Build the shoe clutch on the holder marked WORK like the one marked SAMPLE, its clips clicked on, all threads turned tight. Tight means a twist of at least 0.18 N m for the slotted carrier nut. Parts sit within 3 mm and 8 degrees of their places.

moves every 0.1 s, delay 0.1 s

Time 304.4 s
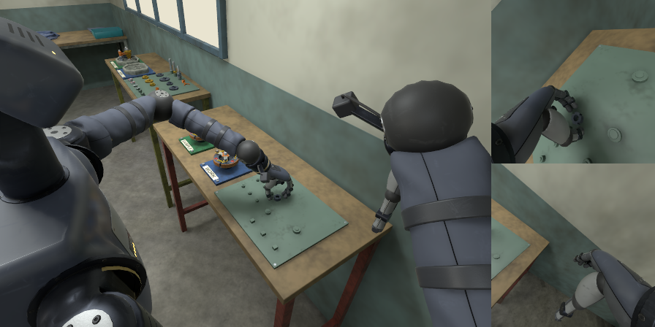C536 R563578326500600500583500556096t515488623i521606624m504606625r487607622l472604602e540570243 L529663424500600500404500471039t515480624i523426625m506426625r490460566l478461559e434587446

Lt500496500i500503500m500504500
Li500504500m500505500
Lt500496500m500505500
Lt500496500i500504500m500505500
Li500504500m500505500
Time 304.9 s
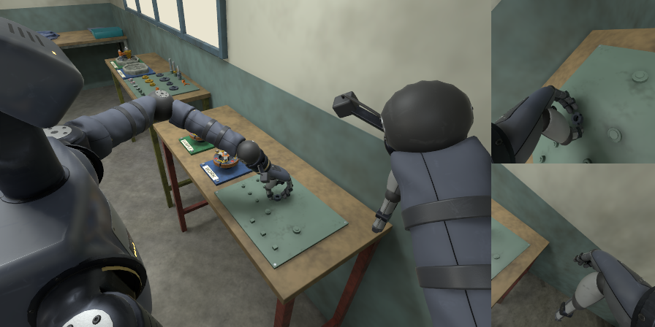C536 R563578326500600500583500556096t515488623i521606624m504606625r487607622l472604602e540570243 L529662424500600500404500471030t515476624i523430625m506431625r490460566l478461559e434587446

Lt500497500i500504500m500505500
Lt500497500i500504500m500505500
Lt500497500i500504500m500505500
Lt500501500i500504500m500501500
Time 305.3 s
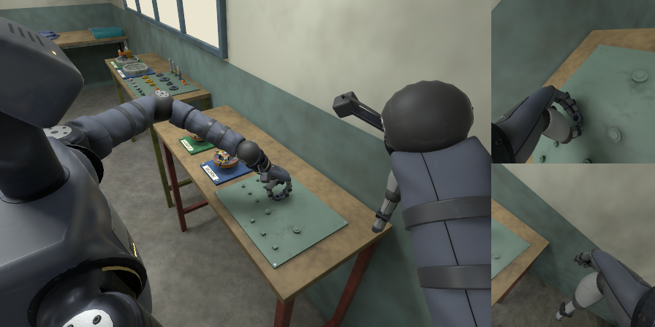C536 R563578326500600500583500556096t515488623i521606624m504606625r487607622l472604602e540570243 L529662424500600500404500471023t515474624i523434625m506436625r490460566l478461559e434587446

Li500504500
Li500504500
Lt500496500i500501500m500503499
Lt501488498i499503499m500506498r500500498l501500498
